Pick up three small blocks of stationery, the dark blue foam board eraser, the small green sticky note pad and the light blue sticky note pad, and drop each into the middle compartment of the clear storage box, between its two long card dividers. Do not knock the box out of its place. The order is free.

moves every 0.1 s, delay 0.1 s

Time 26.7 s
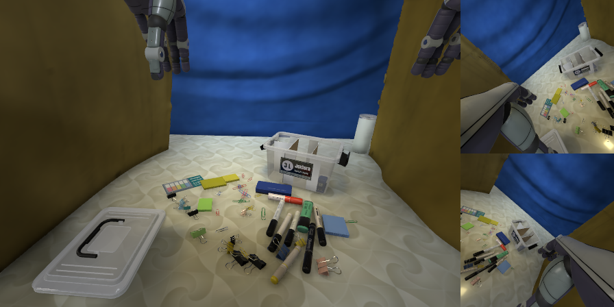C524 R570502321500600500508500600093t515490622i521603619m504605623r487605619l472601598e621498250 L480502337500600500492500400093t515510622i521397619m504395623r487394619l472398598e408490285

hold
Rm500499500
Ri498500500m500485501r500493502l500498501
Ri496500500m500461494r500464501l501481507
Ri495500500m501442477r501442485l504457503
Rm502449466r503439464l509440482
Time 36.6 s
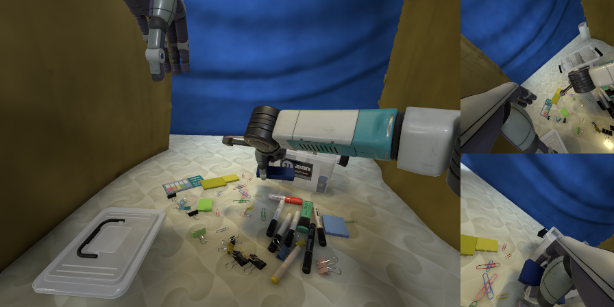C524 R527571391509598520528478593018t515518622i515571623m507533570r492529565l483531557e575521299 L480502337500600500492500400093t515510622i521397619m504395623r487394619l472398598e408490285

R504453497500484492500
R510458501499484492500
R513471505499484492500
R512484506500483492500
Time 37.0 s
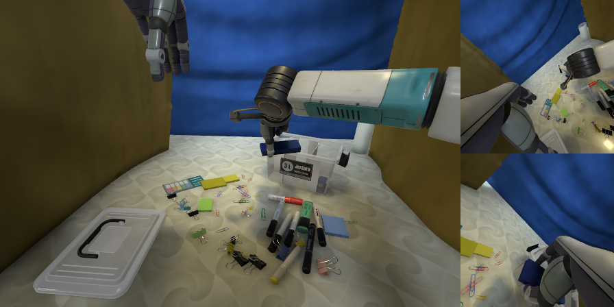C524 R529552390515596522504477597018t515518622i515571623m507533570r492529565l483531557e579511296 L480502337500600500492500400093t515510622i521397619m504395623r487394619l472398598e408491285

R512491506500483492500
R514495507499484492500
R516497509500484492500e508500497
R518499510500483492500
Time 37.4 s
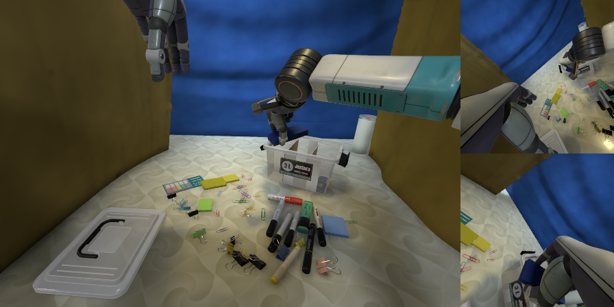C524 R535547393521594526473480594018t515518622i515571623m507533570r492529565l483531557e584511293 L480502337500600500492500400093t515510622i521397619m504395623r487394619l472398598e408491285

R520499511500483491500
R520501511500483491500
R519501511500484492500
R518502510500484492500
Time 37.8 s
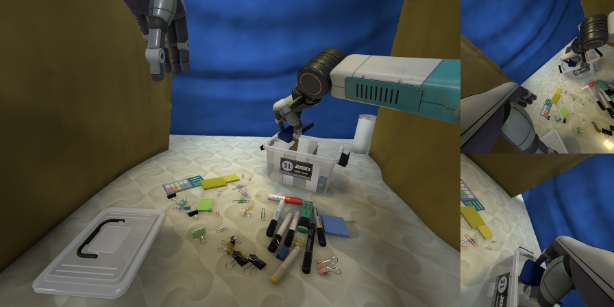C524 R544547399526591532448485584018t515518622i515571623m507533570r492529565l483531557e586514293 L480502337500600500492500400093t515510622i521397619m504395623r487394619l472398598e408490285

R516502509500483491500
R513504507500483491500
R513510507500485492500
R515517508500487493500
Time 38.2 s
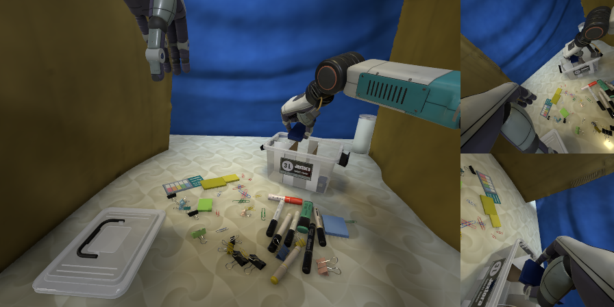C524 R551548403528588539427493568018t515518622i515571623m507533570r492529565l483531557e586519295 L480502337500600500492500400093t515510622i521397619m504395623r487394619l472398598e408490285

R511521506500489495500
R505520503500492496500
R501514500500496497500
R500507499
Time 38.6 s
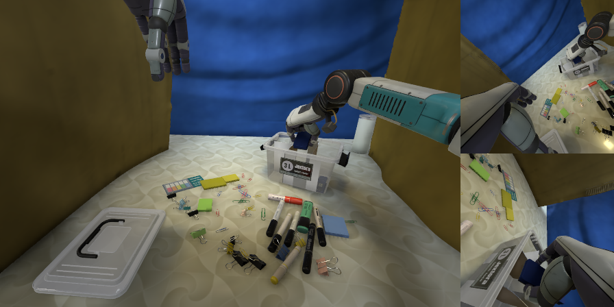C524 R555556405528586543418498558018t515518622i515571623m507533570r492529565l483531557e585524296 L480502337500600500492500400093t515510622i521397619m504395623r487394619l472398598e408490285

R501502500500499500500
hold
hold
R499499499
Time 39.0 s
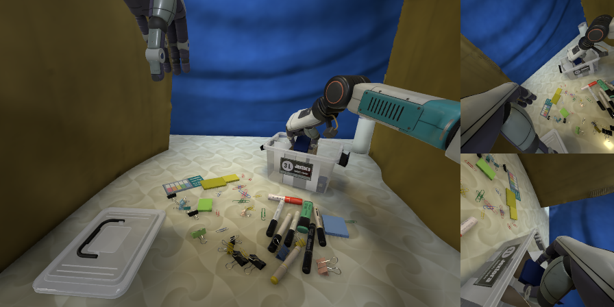C524 R555559405528586543417499556018t515518622i515571623m507533570r492529565l483531557e585525296 L480502337500600500492500400093t515510622i521397619m504395623r487394619l472398598e408490285

hold
Rr500500498
Rt501508499i501493499
Rt500499501i500507500m500500503r499500500
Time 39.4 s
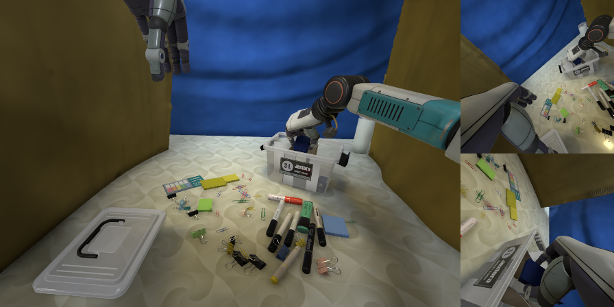C524 R555559405528586543417499556018t515518622i515571623m507533570r492528565l483531557e585525296 L480502337500600500492500400093t515510622i521397619m504395623r487394619l472398598e408490285

Rt500484502i500522499m500501510r499500503l501500503
Rt500477501i500529496m500503513r499502509l500499506
Rt500476499i500525495m500503509r500501507l499501508
Rt500485498m499503508l499501506
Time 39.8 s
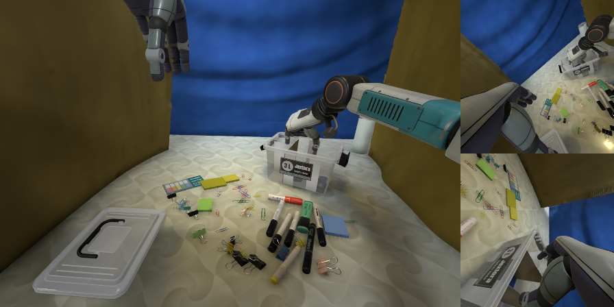C524 R555558405528586543417499556048t515501624i515595621m507534581r492529571l483531561e585525296 L480502337500600500492500400093t515510622i521397619m504395623r487394619l472398598e408490285

Rr500501503l499500504
Rr500501503l500500502
Rt500501500i500499501r500502504l500501506
R498491499499499500500t500504500i500496501
R495480497498498500500t500508500i500493502
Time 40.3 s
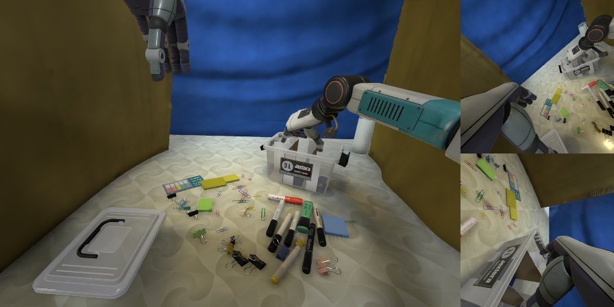C524 R555558405528586543417499556063t515491622i515603619m506537586r492531577l482532568e584524296 L480502337500600500492500400093t515510622i521397619m504395623r487394619l472398598e408490285

R484477492496497501500t500510500i500491503e490486503
R471482487494495502500t500510499i500492502e488487503
R460490483492493503500t500510493i500492499e486491504
R455497481492493503500t500511487i500491492e487495504
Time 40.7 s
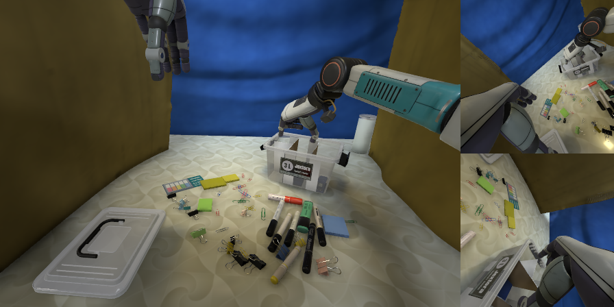C524 R548550402525589539415501552049t515501622i515594621m506537586r492532578l482532570e581520297 L480502337500600500492500400093t515510622i521397619m504395623r487394619l472398598e408490285

R454504480492493503500t500509487i500490487e488498503
R454509479492493503500i501491486
R455514480492492503500t500506496i500496493
R456519481491491503500t500502499i500499500
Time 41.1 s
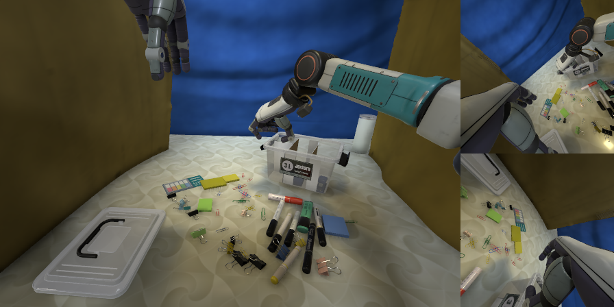C524 R525553392516594529409503541030t516514608i516580608m506537586r492532578l482532570e574520299 L480502337500600500492500400093t515510622i521397619m504395623r487394619l472398598e408490285

R458523482490491504500t500507498i500495500m500499498r500499498l501500499
R459525482490492504500t501501499i501498497m501500500r500499500l500500501
R459526483491492503500t501504499i501496498m500499499r500499499l500500499
R459525483491492503500t500498500i500502498m500500501r499500500l500500501e473513506
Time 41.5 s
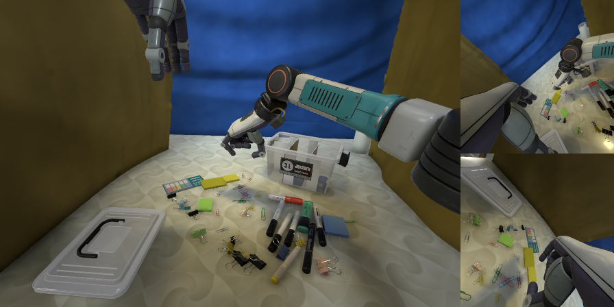C524 R506563384508598517404503528023t516519606i516577607m506536586r492531578l482532570e564527303 L480502337500600500492500400093t515510622i521397619m504395623r487394619l472398598e408490285

R462526484490491504500t500499500e469514505
R465527485490491504500i500502499e465517504
R470531487492493503500e471519501
R477535490496496502500e482520501
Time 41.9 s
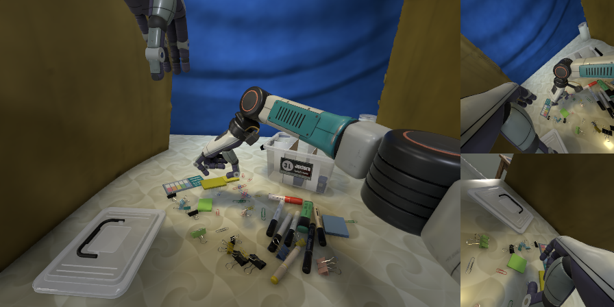C524 R489576376502600503401501515024t516518606i516579605m506536586r491531578l482532570e550534304 L480502337500600500492500400093t515510622i521397619m504395623r487394619l472398598e408490285

R487531494
R495523497499499500500
R499514499
R499507499
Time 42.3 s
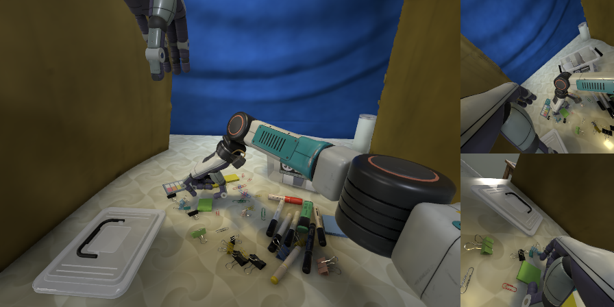C524 R484587374501600500401501512024t516518606i516579605m506536586r491531578l482532570e548539304 L480502337500600500492500400093t515510622i521397619m504395623r487394619l472398598e408490285

R500502500
hold
hold
hold
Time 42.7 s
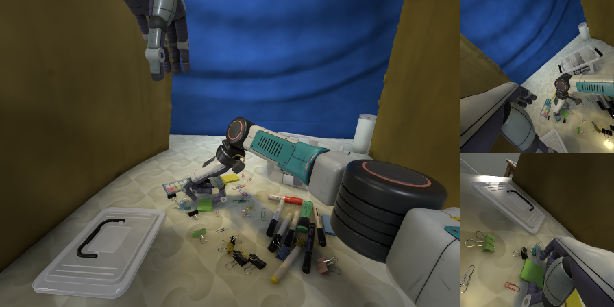C524 R484589374501600500401501512024t516518606i516579605m506536586r491531578l482532570e547540304 L480502337500600500492500400093t515510622i521397619m504395623r487394619l472398598e408490285

R501500500
R501502500501501501500
R500503500
R500504500
R499504500
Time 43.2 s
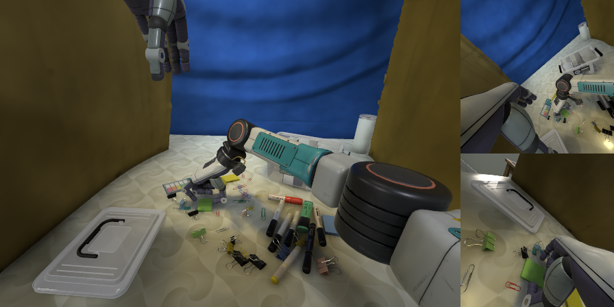C524 R484590374500600500401500513024t516518606i516579605m506536586r491531578l482532570e548541304 L480502337500600500492500400093t515510622i521397619m504395623r487394619l472398598e408490285

R500504500
R501504500
R501504500
R500503500
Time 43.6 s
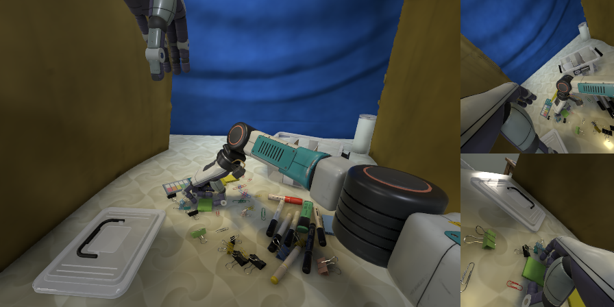C524 R484593374500600500401500513024t516518606i516579605m506536586r491531578l482532570e548543304 L480502337500600500492500400093t515510622i521397619m504395623r487394619l472398598e408490285

R500503499
R500504499
R500505499
R500500500
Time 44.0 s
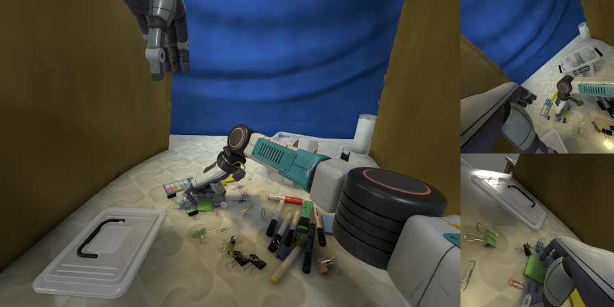C524 R484594374500600501401500513024t516518606i516579605m506536586r491531578l482532570e548543304 L480502337500600500492500400093t515510622i521397619m504395623r487394619l472398598e408490285

hold
hold
Rt500499501
hold
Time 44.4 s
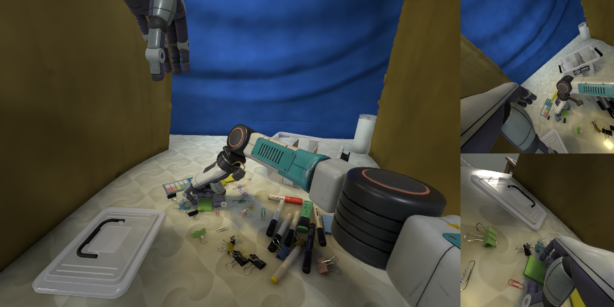C524 R484593374500600500401500513024t516518606i516579605m506536586r491531578l482532570e548543304 L480502337500600500492500400093t515510622i521397619m504395623r487394619l472398598e408490285

hold
Rt501500500i500499500
R500501499t501503499i500496500
Rt501504498i501495500
Rt501504498i501495500
Rt501504499i501495500
Rt500505499i500495500
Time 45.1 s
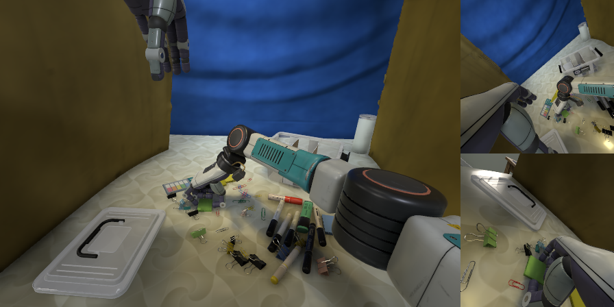C524 R484594374500600500401500513019t517521605i517575605m506536586r491531578l482532570e548543304 L480502337500600500492500400093t515510622i521397619m504395623r487394619l472398598e408490285

Rt500501500i500499500
Rt500503499i500497499m500500499r500500498l501500499
Rt500505499i501495498m500498496r501499496l502499497
Rl502499496
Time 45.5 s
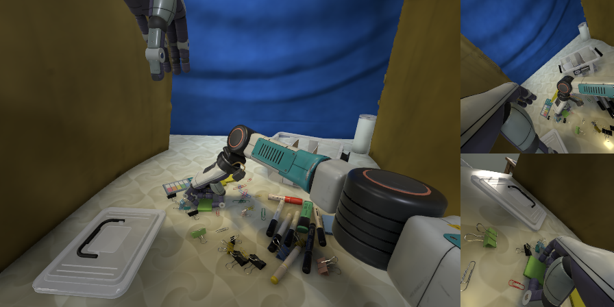C524 R484594374500600500401499513016t517523604i517573605m506536586r491531578l482532570e548543304 L480502337500600500492500400093t515510622i521397619m504395623r487394619l472398598e408490285

R500498500i501494498m500498496r500499496l502500496
R500496500m501498496r500499496l502500496
R500494500t500505498m501499496r500499496l501499496
R500492500m500499496r500499496l501499496
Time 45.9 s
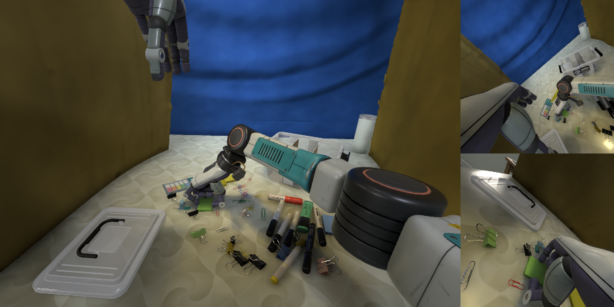C524 R484593374500600500401500513013t517524605i518570604m507533580r492530573l483531564e548542304 L480502337500600500492500400093t515510622i521397619m504395623r487394619l472398598e408490285

R500490500t500505498i500496499m500499496r500499496l501499496
R500487499m500499496r500499496
R500485499i500495499m500499496r500499496l500500498
R500484500m500499496r500499496
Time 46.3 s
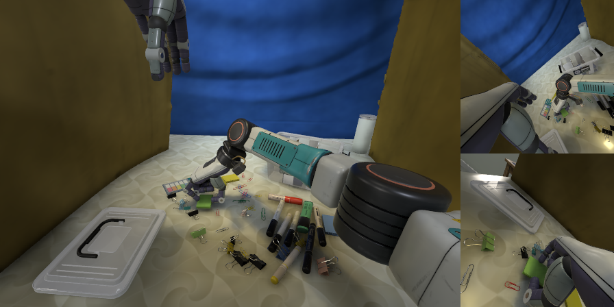C524 R484589374500600500401500513011t517525604i517571605m507532576r492529569l484530560e548541304 L480502337500600500492500400093t515510622i521397619m504395623r487394619l472398598e408490285

R499485500
R499487499i501494498m500500497r500500496l500501499
R500490499
R501493500
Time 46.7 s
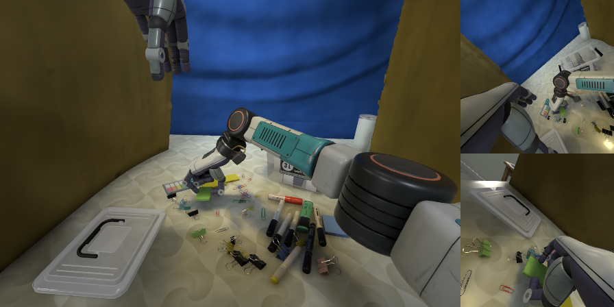C524 R484582374500600500401500513011t517525604i517571605m507531572r492528566l483530558e548537304 L480502337500600500492500400093t515510622i521397619m504395623r487394619l472398598e408490285

R500496500m500501499r500501498l501501500
hold
hold
hold
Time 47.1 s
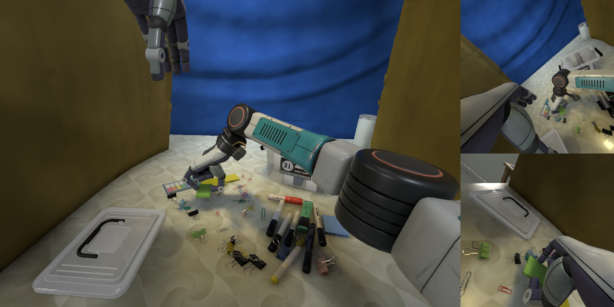C524 R484581374500600500401500513011t517525604i517571605m507532570r492529564l483531557e548537304 L480502337500600500492500400093t515510622i521397619m504395623r487394619l472398598e408490285

R506495502500504501500
R513490506501509501500
R520485509502513501500
R522483510503515502500e531489498
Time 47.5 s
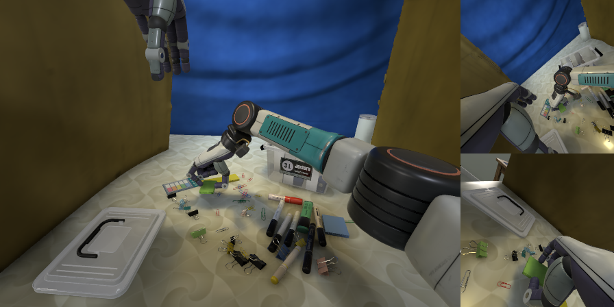C524 R489577377499600502403498524011t517525604i517571605m507532570r492529564l483531557e555535304 L480502337500600500492500400093t515510622i521397619m504395623r487394619l472398598e408490285

R524481511503517502500
R525481512503518502500
R524482512503517502500
R524481512503517502500
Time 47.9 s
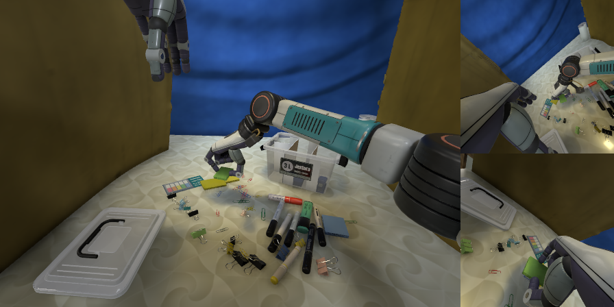C524 R498571382497600506411494546011t517525604i517571605m507532570r492529564l483531557e565531303 L480502337500600500492500400093t515510622i521397619m504395623r487394619l472398598e408490285

R525480512502518502500
R525480512502518502500
R524481512503517502500e516484493
R524481511503517502500
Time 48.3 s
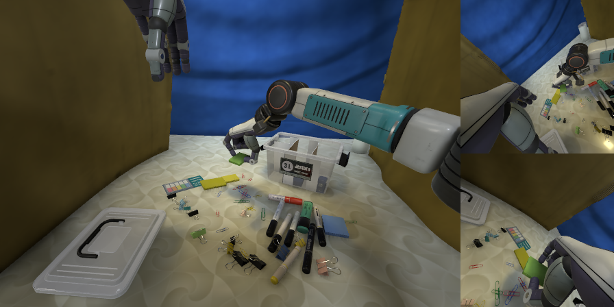C524 R509562387496599511427490568011t517525604i517571605m507532570r492529564l483531557e574526300 L480502337500600500492500400093t515510622i521397619m504395623r487394619l472398598e408490285

R524482511503517502500t500504500i501493497r499500498
R524484512503518502500
R523487511503518501500
R524488511503518501500
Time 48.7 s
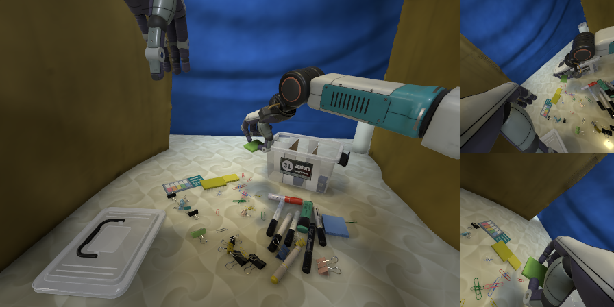C524 R521554393497599517451484586012t517524605i517569605m507532570r492529564l483531557e580518297 L480502337500600500492500400093t515510622i521397619m504395623r487394619l472398598e408490285

R524490512503517502500
R524492512503517502500e502490497
R524494512503518502500e501490497
R524494512503518502500
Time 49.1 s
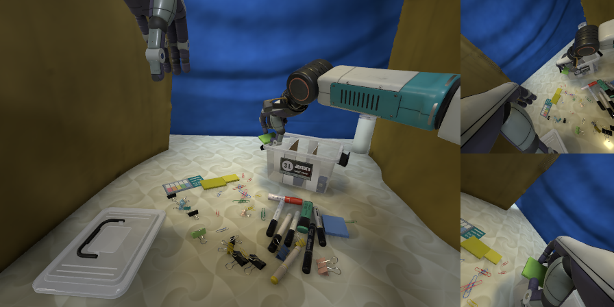C524 R532551399499598522476479595012t517524605i517569604m507532570r492529564l483531556e581515296 L480502337500600500492500400093t515510622i521397619m504395623r487394619l472398598e408490285

R524498512502518502500
R524498512503518502500
R523498511503517501500
R523499511503517501500
